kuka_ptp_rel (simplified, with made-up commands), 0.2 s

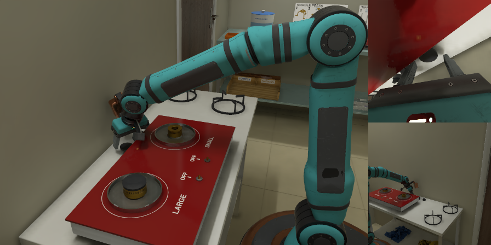R joints 6 4 113 -20 43 46, 728 -122 32, 33 -27 -91, 63 77 0, 68. Camera 381 733 593, 14 -87 -47, -99 -16 0

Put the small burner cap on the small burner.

PTP_REL {A1 0.08, A2 0.16, A3 0.36, A4 -0.17, A5 -0.52, A6 0.17}
